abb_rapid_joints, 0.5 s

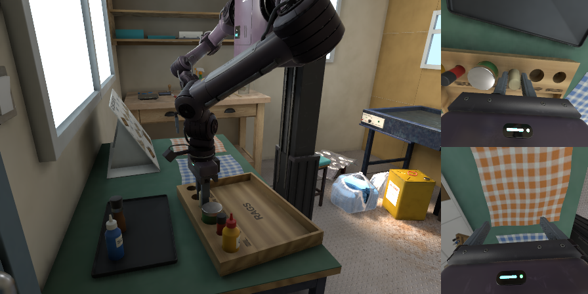R joints 18 70 -56 124 -69 -36 43, 271 -263 100, 0 0 -100, -100 5 0, 110. L joints 55 65 -95 109 -58 -25 135, 334 277 64, 0 0 -100, 13 -99 0, 28. Torso joints 932. Base. Camera 467 934 460, -25 -90 -35, -96 27 0
T_ROB_R: MoveAbsJ [18.4,70.0,-55.9,123.8,-69.2,-35.6,42.9], vmax, fine, tool0;
T_ROB_R: g_MoveTo 110.0;
T_ROB_L: MoveAbsJ [54.9,64.6,-95.3,109.2,-57.9,-25.4,135.1], vmax, fine, tool0;
T_ROB_L: g_MoveTo 28.2;
Set_torso [931.7];
Set_base [0.0,0.0,0.0];

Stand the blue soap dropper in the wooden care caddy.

T_ROB_R: MoveAbsJ [18.3,70.0,-55.9,123.8,-69.1,-35.7,42.9], vmax, fine, tool0;
T_ROB_L: MoveAbsJ [56.7,66.6,-93.6,112.6,-61.7,-24.6,137.3], vmax, fine, tool0;
T_ROB_L: g_MoveTo 37.7;
